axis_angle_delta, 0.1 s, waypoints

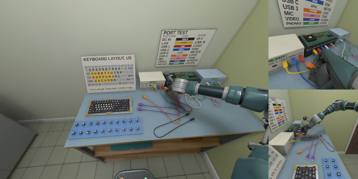R 610 -306 72, 33 26 -91, 62 -78 0, 4, tips 18 33 106, 18 59 108, 7 44 63, -10 41 57, -22 41 51. Base. Head -4 45. Camera 134 -11 575, 70 -5 -71, -7 -100 0

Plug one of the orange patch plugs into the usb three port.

position: -1.1 -12.9 0.0; rotation: 0.01 0.00 -1.00 24.1; gripper: 0.0; thumb: 0.2 1.7 -1.0; index: 0.4 -1.8 -1.2; middle: 0.0 0.0 -0.1; ring: 0.0 0.2 -0.1; little: 0.0 0.0 0.0
base: 0.0 0.0 0.0
head: 0.2 0.0
